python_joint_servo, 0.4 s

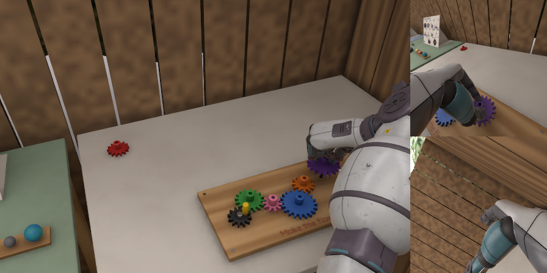R joints 7 15 -6 116 -108 27 -140, 623 -75 348, 30 95 10, 95 -30 6, 119, tips 21 -14 152, 30 130 154, 6 130 155. L joints 20 19 -37 111 -17 -100 105, 597 129 91, 32 -16 -93, -41 -91 1, 6, tips 22 -38 153, 24 -73 155, 9 -56 79. Torso joints 569. Camera 8 508 667, 78 -12 -62, -17 -98 -2
right.servo_j([0.114, 0.260, -0.106, 2.021, -1.879, 0.476, -2.438])
right.gripper.move(0.119)
right.move_thumb(0.021, -0.014, 0.152)
right.move_index(0.030, 0.130, 0.154)
right.move_middle(0.006, 0.130, 0.155)
left.servo_j([0.352, 0.334, -0.645, 1.938, -0.296, -1.742, 1.836])
left.gripper.move(0.006)
left.move_thumb(0.022, -0.038, 0.153)
left.move_index(0.024, -0.073, 0.155)
left.move_middle(0.009, -0.056, 0.079)
torso.move(0.569)

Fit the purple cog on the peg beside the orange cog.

right.move_thumb(0.021, -0.013, 0.152)
left.servo_j([0.344, 0.338, -0.645, 1.932, -0.287, -1.717, 1.831])
left.gripper.move(0.000)
left.move_thumb(0.024, -0.046, 0.151)
left.move_index(0.025, -0.065, 0.152)
